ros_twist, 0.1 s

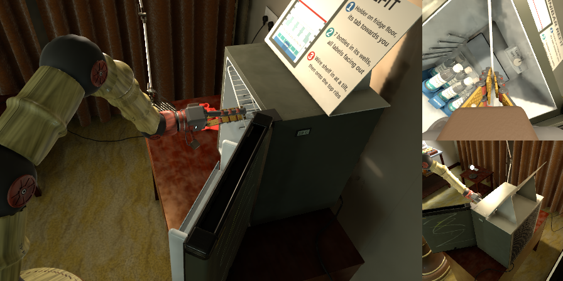R 776 240 1119, 95 -32 -2, -14 -46 88, 5. Base. Camera 193 -358 1780, 45 57 -69, 81 -59 5

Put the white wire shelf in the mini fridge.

twist: {linear: {x: 0.135, y: -0.054, z: 0.049}, angular: {x: -0.24, y: 0.08, z: 0.00}}
gripper: {position: 0.000}
cmd_vel: {linear: {x: 0.000, y: 0.000}, angular: {z: 0.00}}
